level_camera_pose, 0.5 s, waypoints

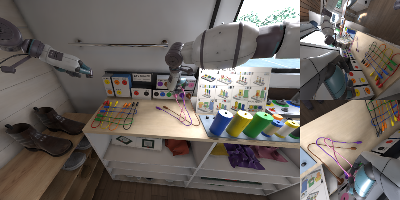R 212 318 569, 73 55 41, -63 78 7, 0, tips 24 44 133, 27 73 135, 9 56 78. L -337 200 493, 6 76 65, -100 0 8, 14, tips 24 -34 133, 26 -83 135, 9 -54 93. Base. Head 0 35. Camera 454, 0 58 81, 100 0 0
R553579392573555541437578507000t500500500i500500500m500500500 L416550373506576565400500508014t500500500i500500500m500500500 B500500500 E500500

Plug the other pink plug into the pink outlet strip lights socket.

R570578394585543532453588508000t503518491i503484491m500499500 L416550373505576565400500508014i500501500 E502501
